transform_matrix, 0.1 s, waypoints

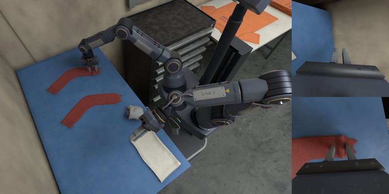R 451 -596 874, 0 -1 -100, -90 44 0, 36. L 518 109 1178, 88 0 -47, 47 -11 88, 13. Base. Camera 625 331 1836, -32 -45 -83, -84 55 2
right matrix: -0.441 -0.897 -0.002 0.451 -0.897 0.441 -0.005 -0.596 0.006 0.000 -1.000 0.874; gripper: 0.036
left matrix: 0.053 0.468 0.882 0.518 0.994 -0.113 0.000 0.109 0.099 0.876 -0.471 1.178; gripper: 0.013
base: 0.000 0.000 0.000

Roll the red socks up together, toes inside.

right matrix: -0.437 -0.900 -0.005 0.452 -0.900 0.437 0.004 -0.593 -0.001 0.007 -1.000 0.868; gripper: 0.020
left matrix: 0.053 0.468 0.882 0.518 0.994 -0.112 0.000 0.109 0.099 0.876 -0.471 1.178
base: 0.001 0.000 0.001
